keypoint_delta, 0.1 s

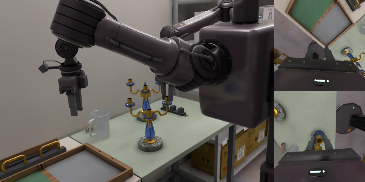R 114 425 1205, -3 100 -2, 65 0 -76, 31. L -216 327 858, 1 100 0, 16 0 99, 35. Base. Camera 638, -2 30 95, 100 6 0

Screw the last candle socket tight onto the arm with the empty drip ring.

R501500501486498482512500517 L500500500500500500500500500 B500500500
